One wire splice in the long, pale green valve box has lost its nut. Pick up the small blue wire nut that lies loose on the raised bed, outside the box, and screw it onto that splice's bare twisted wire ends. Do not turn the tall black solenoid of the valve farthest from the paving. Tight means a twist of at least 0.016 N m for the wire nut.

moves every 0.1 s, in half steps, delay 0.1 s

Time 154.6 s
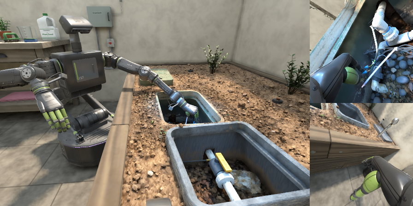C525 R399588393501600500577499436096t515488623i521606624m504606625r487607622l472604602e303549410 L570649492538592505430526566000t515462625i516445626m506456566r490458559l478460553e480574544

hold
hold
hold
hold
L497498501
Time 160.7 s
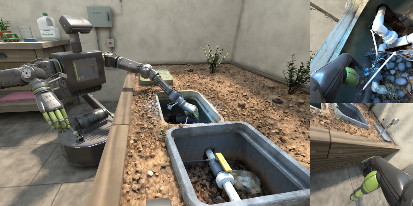C525 R399588393501600500577499436096t515488623i521606624m504606625r487607622l472604602e303549410 L568645490538592505430525566007t515468625i515434625m506457574r490458564l478460558e483570547

L478460507509496516500
L472466510509496516500r500501501
L467478519509498514500i500501500
L467488523507498513500
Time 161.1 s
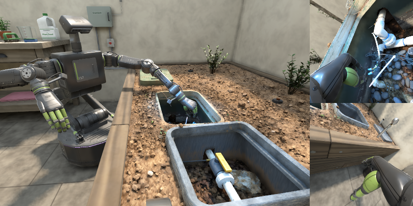C525 R399588393501600500577499436096t515488623i521606624m504606625r487607622l472604602e303549410 L563637491528595512426514565005t515468625i515439626m506457574r490459565l479461559e485561552

L473496522506498510500
L478496516503498506500
L486496509
hold
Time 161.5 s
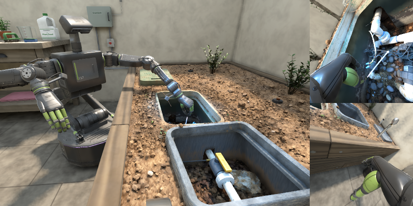C525 R399588393501600500577499436096t515488623i521606624m504606625r487607622l472604602e303549410 L557636495521596516424506565005t515468625i515439626m506457574r490460566l479461559e486557558

L499498502
hold
Lt500506500i499494500
Lt500518500i499482500
Lt500529500i499471500
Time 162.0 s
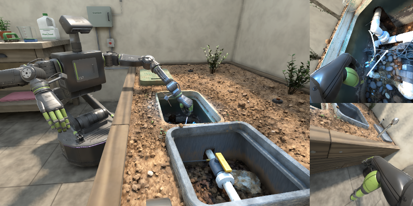C525 R399588393501600500577499436096t515488623i521606624m504606625r487607622l472604602e303549410 L556636496521597516424505565009t515470625i515437626m506457574r490460566l479461559e486556559

Lt500535499i499465499
Lt501529498i501472498
hold
Li501494498
